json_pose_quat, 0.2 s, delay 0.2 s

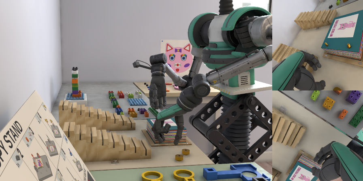R 359 28 104, 14 90 -41, 0 -41 -91, 14, tips 15 33 124, 21 61 125, 4 62 125, -13 62 121, -28 64 110. L 382 346 47, 1 0 -100, -77 64 -1, 35, tips 15 -22 125, 24 -72 125, 6 -72 125, -10 -40 66, -21 -39 59. Base. Camera 664 1334 391, -17 -97 -17, -99 17 1
{"right": {"position": [0.359, 0.028, 0.104], "rotation": [0.542, -0.837, 0.040, -0.058], "gripper": 0.014, "thumb": [0.015, 0.033, 0.124], "index": [0.021, 0.061, 0.125], "middle": [0.004, 0.062, 0.125], "ring": [-0.013, 0.062, 0.121], "little": [-0.028, 0.064, 0.110]}, "left": {"position": [0.382, 0.346, 0.047], "rotation": [0.004, -0.422, 0.906, -0.001], "gripper": 0.035, "thumb": [0.015, -0.022, 0.125], "index": [0.024, -0.072, 0.125], "middle": [0.006, -0.072, 0.125], "ring": [-0.010, -0.040, 0.066], "little": [-0.021, -0.039, 0.059]}, "base": [0.000, 0.000, 0.000]}

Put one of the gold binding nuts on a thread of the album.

{"right": {"rotation": [0.541, -0.838, 0.040, -0.058], "index": [0.021, 0.062, 0.125], "little": [-0.028, 0.065, 0.110]}, "left": {"position": [0.363, 0.352, 0.048], "rotation": [0.003, -0.422, 0.907, -0.003], "thumb": [0.015, -0.022, 0.124], "index": [0.024, -0.071, 0.125]}}
